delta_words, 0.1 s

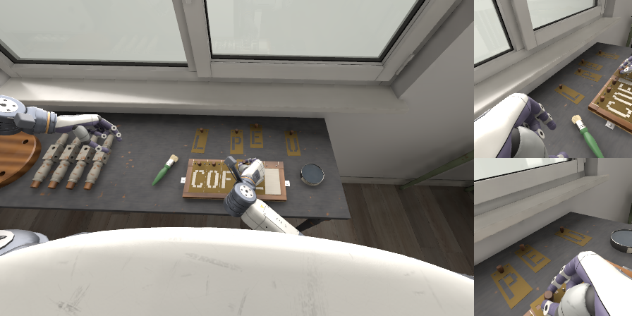R 27 616 333, -34 70 63, 88 1 48, 2, tips 15 36 124, 16 61 125, 7 45 63, -10 43 55, -22 42 51. L -401 489 335, 40 88 -25, -53 0 -85, 21, tips 15 -21 124, 15 -72 125, 6 -43 74, -10 -41 66, -21 -40 59. Base. Head 4 60. Camera 1440, 0 87 50, 100 0 0

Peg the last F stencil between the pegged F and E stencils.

R left 1 down 3 away 1 tipnear 2 ccw 1 close 2t502513496i502488496m500500500r500500500l500500500 L right 0 close 1t500500500m500500500r500500499l500500500 B500500500
